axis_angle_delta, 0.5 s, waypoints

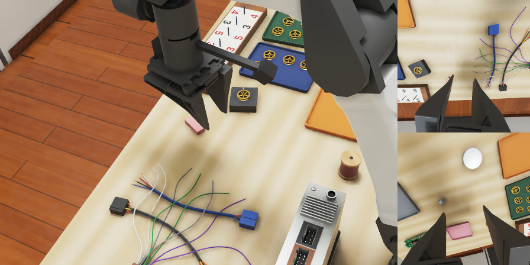R 397 -296 118, -2 1 -100, -2 100 1, 75. L 399 286 120, -3 0 -100, 7 100 0, 40. Camera 73 672 654, 46 -48 -75, -80 -60 -10

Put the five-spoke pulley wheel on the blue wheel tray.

right position: 0.0 0.0 0.0
left position: 2.8 -12.6 -3.5; rotation: -0.02 -0.08 -1.00 18.9
